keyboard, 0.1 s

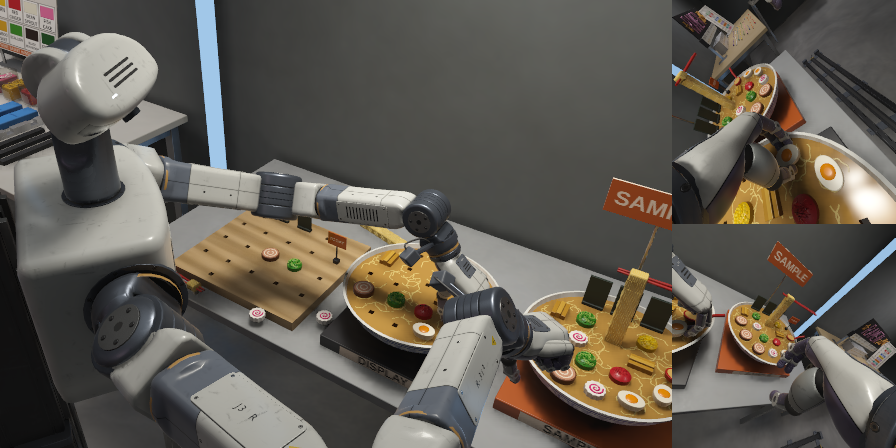R 308 660 614, 18 98 11, 85 -21 49, 35, tips 15 22 125, 24 71 125, 7 71 125, -10 40 66, -22 39 60. L 255 777 830, -5 100 2, -85 -5 52, 25, tips 15 -25 124, 25 -65 126, 6 -65 125, -10 -43 56, -22 -42 51. Base. Camera 888, 2 56 83, 100 -3 0

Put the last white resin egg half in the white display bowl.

L> f3 x15
